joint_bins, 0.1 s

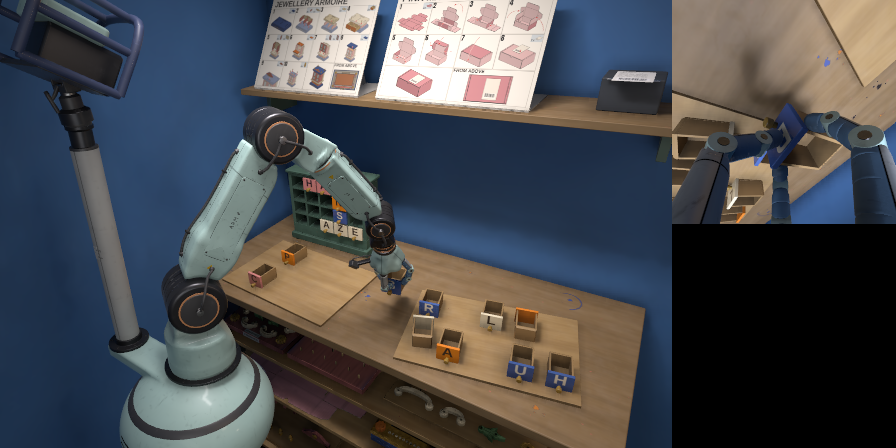R joints 29 26 113 33 25 -67, 466 -212 125, 31 4 -95, 93 18 31, 35, tips 0 -10 142, 32 13 145, -30 12 145. Torso joints 307. Base. Camera -456 -703 871, 72 52 -47, 56 -83 -6

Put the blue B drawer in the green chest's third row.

116 125 132 121 124 147 37 128 128 128 128 128 128 128 128 128 128 128 128 128
